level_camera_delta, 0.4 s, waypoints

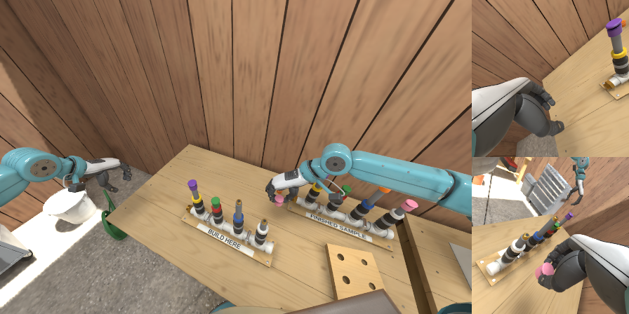R 148 470 297, 0 100 1, -98 0 19, 21, tips 15 27 124, 21 64 125, 4 62 126. L -405 444 344, 0 100 1, -30 1 -95, 36, tips 15 -21 125, 21 -72 126, 4 -73 126. Base. Camera 701, 0 68 73, 100 0 0

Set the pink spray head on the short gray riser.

R450464437500445500485t501513497i500492498m500494498 L500500500500500500499t500500500i500500500m500500500 B500500500
